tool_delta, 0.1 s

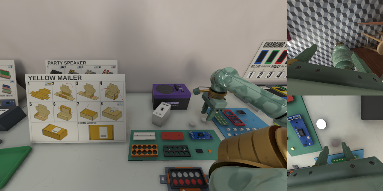R 324 390 397, -1 100 0, -1 0 100, 42. L -424 301 -339, 0 100 1, 20 -1 98, 110. Base. Head -44 34. Camera 1259, 0 56 83, 100 0 0

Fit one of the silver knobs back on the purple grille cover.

R499500517499499500500 L500500500 B500500500
